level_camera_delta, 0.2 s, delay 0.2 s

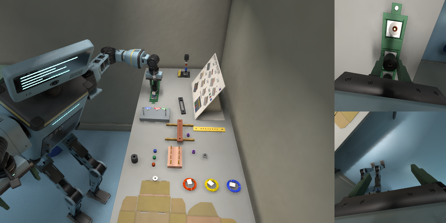R -496 706 409, 0 100 0, -45 0 -89, 110. L -93 933 1358, 0 100 1, -99 0 15, 34. Base. Camera 983, 0 65 76, 100 0 0

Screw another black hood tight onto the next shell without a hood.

R500500500 L500502500500603500495 B500500500
